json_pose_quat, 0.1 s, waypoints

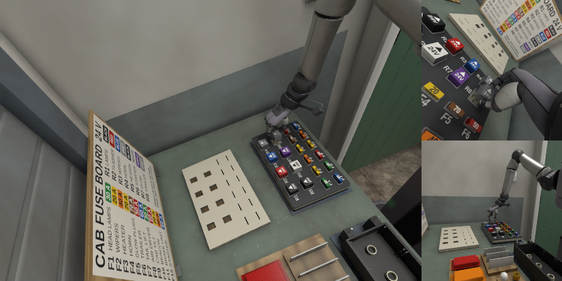R 367 -374 80, 0 0 -100, 100 -1 0, 14, tips 13 20 105, 13 57 105, 6 37 54, -9 35 49. Base. Camera 643 92 737, -7 -64 -77, -92 33 -19
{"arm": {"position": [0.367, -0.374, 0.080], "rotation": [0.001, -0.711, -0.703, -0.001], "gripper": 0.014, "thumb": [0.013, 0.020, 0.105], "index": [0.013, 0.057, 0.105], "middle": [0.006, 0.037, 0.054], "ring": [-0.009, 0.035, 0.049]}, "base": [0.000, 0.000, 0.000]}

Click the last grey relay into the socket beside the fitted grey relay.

{"arm": {"position": [0.364, -0.375, 0.071], "rotation": [0.002, -0.711, -0.703, 0.000], "gripper": 0.000, "thumb": [0.014, 0.028, 0.103], "index": [0.014, 0.050, 0.103]}}
